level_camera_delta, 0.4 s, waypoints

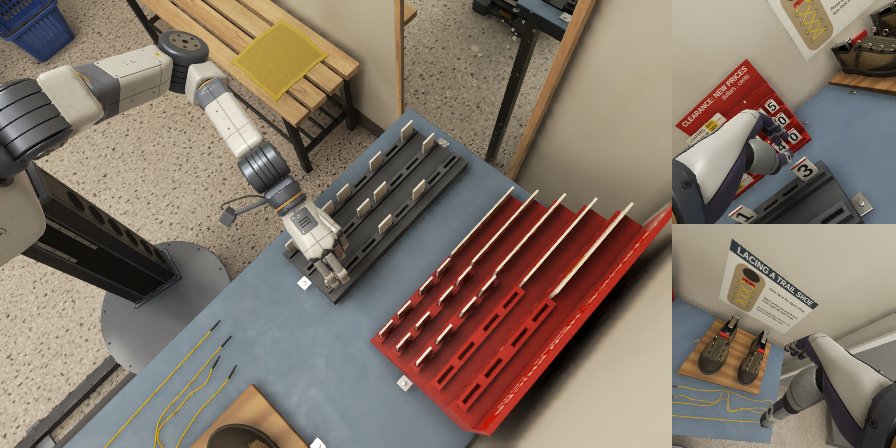R -479 484 -64, 0 100 0, 56 0 -83, 96, tips 15 -12 123, 21 106 124, 4 106 125, -13 107 122, -28 104 102. L -127 874 254, 26 90 -34, -54 43 72, 19, tips 16 -43 123, 21 -79 127, 4 -75 125, -9 -33 67, -20 -33 62. Base. Camera 990, -12 92 36, 99 13 0

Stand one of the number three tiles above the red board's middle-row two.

R500500500500500500500 L489542511500500500499t500500500i500500500m500500500r500500500l501499500 B500500500
